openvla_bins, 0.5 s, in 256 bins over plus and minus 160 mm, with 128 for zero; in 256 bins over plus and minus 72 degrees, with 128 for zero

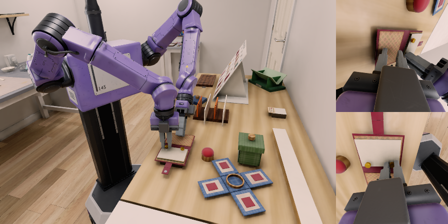R -6 116 754, 5 88 47, -99 0 10, 13. L 49 83 815, -13 98 -17, -25 -20 -95, 25. Base. Camera 1303, -5 -88 -47

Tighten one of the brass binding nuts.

128 128 127 128 128 128 0 128 128 128 128 128 128 71 128 128 128
